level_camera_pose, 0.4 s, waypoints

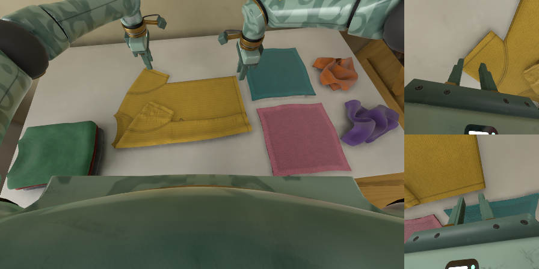R 148 454 429, 1 100 -1, -10 1 100, 29. L -209 455 484, 0 100 -1, 9 -1 -100, 33. Base. Head 0 69. Camera 1289, 0 93 36, 100 0 0
R537614357501600499490501600029 L448614371500600499509499400033 B500500500 E500500

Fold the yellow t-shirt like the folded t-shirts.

R534623360500600499487501599029 L442623371500600499512499401033
